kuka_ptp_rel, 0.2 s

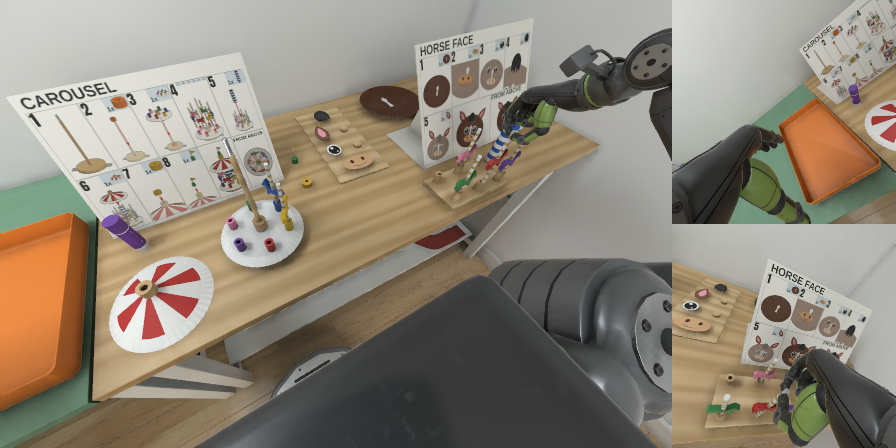R joints 119 116 -92 108 83 -79 19, 303 -574 169, 7 15 -99, 91 -42 0, 0, tips 17 35 106, 19 54 108, 7 45 63, -10 42 56, -22 42 51. L joints -31 85 80 107 92 -103 12, 329 482 301, -1 0 -100, -100 0 1, 96, tips 15 12 123, 21 -106 124, 4 -106 125, -13 -107 122, -28 -104 102. Torso joints 328. Base. Head -29 54. Camera 83 -35 486, 51 -28 -81, -48 -88 0

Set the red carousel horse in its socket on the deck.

R: PTP_REL {A1 0.45, A2 -1.63, A3 2.62, A4 -0.89, A5 0.68, A6 -3.00, A7 0.39}
L: PTP_REL {A1 0.03, A2 0.09, A3 0.03, A4 -0.11, A5 0.03, A6 -0.05, A7 -0.02}
